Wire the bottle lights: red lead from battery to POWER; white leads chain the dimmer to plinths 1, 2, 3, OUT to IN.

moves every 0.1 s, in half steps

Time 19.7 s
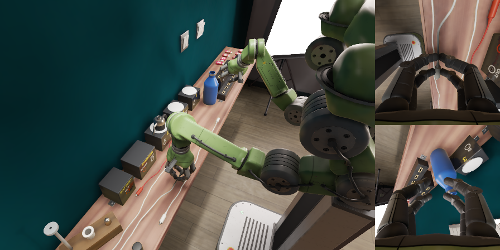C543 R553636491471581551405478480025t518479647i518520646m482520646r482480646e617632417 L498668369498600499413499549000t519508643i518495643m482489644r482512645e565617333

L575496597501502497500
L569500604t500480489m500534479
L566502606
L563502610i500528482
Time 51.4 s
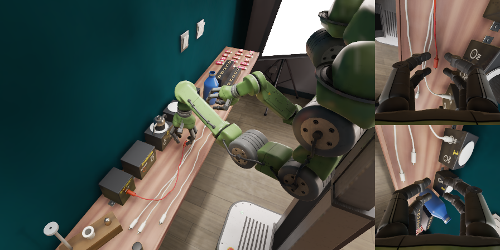C543 R534650456448571548424436512025t518479647i518520647m482521647r482479647e632643415 L499672415499600499403499525026t519521646i518479647m482479647r482521647e549621357

L502518504501510497500
L502506499
hold
hold
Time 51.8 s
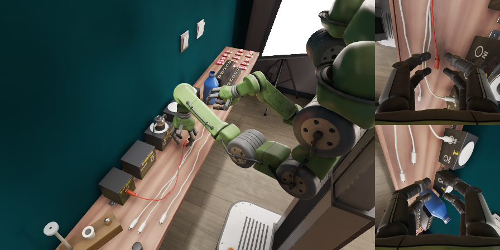C543 R534649456448571548424436512025t518479647i518520647m482521647r482479647e632643415 L499674416500600500404500529026t519521646i518479647m482479647r482521647e548622358

hold
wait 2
L500498496
hold
hold
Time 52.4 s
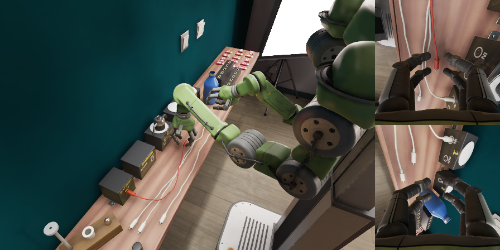C543 R534649456448571548424436512025t518479647i518520647m482521647r482479647e632643415 L499674415500600500404500529026t519521646i518479647m482479647r482521647e548622358

hold
L499508498500504500500
L497518499500508500500
L497528499
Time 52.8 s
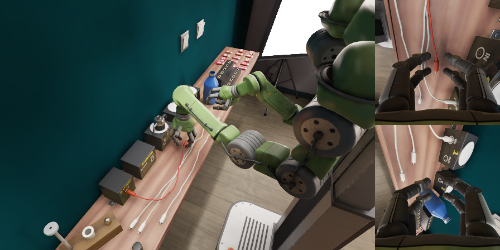C543 R534649456448571548424436512025t518479647i518520647m482521647r482479647e632643415 L498677416500600500405500532026t519521646i518479647m482479647r482521647e548623358

L497530499503504501500t500498501i500502500m500503500r500498500
L498530496501504502500t500497499i500506498m500507498r500493498
L501526497t500498500i500503500m500503500r500497500
L502520499t500498499m500502499r500498499
